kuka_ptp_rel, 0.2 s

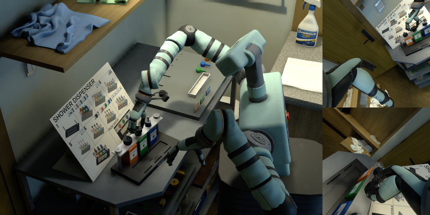R joints 124 47 -96 98 115 -48 31, 527 41 134, 0 -1 -100, 51 86 -1, 26, tips 13 21 104, 20 59 105, 5 60 105. L joints 130 132 -62 128 156 -120 72, 301 383 315, 0 0 -100, -100 0 0, 81, tips 13 10 103, 18 -89 104, 3 -90 105. Torso joints 160. Base. Camera 204 1410 1329, 13 -78 -61, -99 -15 -2

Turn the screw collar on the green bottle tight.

R: PTP_REL {A1 10.25, A2 -4.17, A3 -10.29, A4 3.63, A5 -11.48, A6 -1.98, A7 37.58}
R: GRIP(11.3)
R: SET_thumb({thumb_x -0.3, thumb_y -4.8, thumb_z 2.0})
R: SET_index({index_x 1.0, index_y 3.4, index_z 1.9})
R: SET_middle({middle_x 0.4, middle_y 3.2, middle_z 1.1})
L: PTP_REL {A1 -0.04, A2 -0.13, A3 0.03, A4 -0.03, A5 -0.03, A6 0.00, A7 0.08}
